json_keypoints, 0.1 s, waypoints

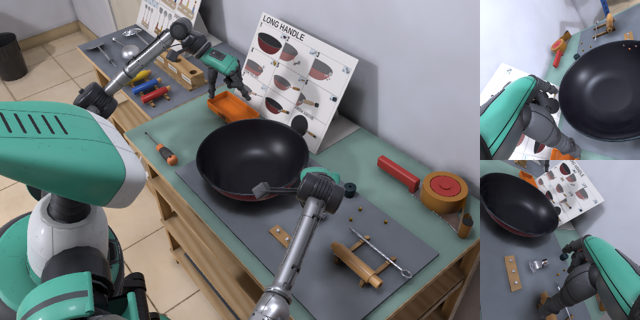R 578 -65 205, 6 12 -99, 41 90 14, 70, tips 15 -11 123, 15 104 124, 6 43 74, -10 40 66, -21 39 60. L 534 384 207, 9 -10 -99, -76 63 -14, 69, tips 15 11 123, 15 -102 125, 6 -44 75, -10 -40 66, -21 -39 60. Base. Camera 298 -659 952, 17 71 -68, 95 -30 -8
{"right": {"points": [570.8, -79.9, 323.5, 559.4, -105.3, 198.5, 596.4, -24.8, 210.7], "thumb": [15.1, -10.8, 123.5], "index": [14.9, 104.0, 124.2], "middle": [6.0, 43.4, 74.4], "ring": [-9.7, 40.3, 66.3], "little": [-20.9, 39.3, 59.8]}, "left": {"points": [523.1, 396.7, 325.9, 500.0, 412.2, 201.0, 568.0, 356.3, 213.1], "thumb": [15.2, 11.0, 123.4], "index": [15.0, -102.0, 124.9], "middle": [6.3, -43.6, 74.6], "ring": [-10.1, -40.2, 65.8], "little": [-21.3, -39.3, 59.6]}, "base": [0.0, 0.0, 0.000]}

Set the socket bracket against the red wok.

{"right": {"points": [575.0, -67.8, 308.6, 570.6, -88.7, 184.9, 595.6, -19.7, 194.5], "thumb": [15.1, 1.0, 124.5], "index": [14.9, 92.1, 125.3], "middle": [6.0, 43.5, 74.5], "ring": [-10.0, 40.2, 66.2], "little": [-20.6, 38.9, 59.9]}, "left": {"points": [551.9, 390.5, 322.4, 511.1, 380.9, 204.1, 574.6, 344.8, 207.8], "thumb": [15.3, -0.4, 124.5], "index": [15.0, -90.5, 125.6], "middle": [6.2, -43.9, 74.7], "ring": [-10.2, -40.1, 66.2], "little": [-20.8, -39.4, 59.2]}, "base": [0.0, -0.1, 0.000]}
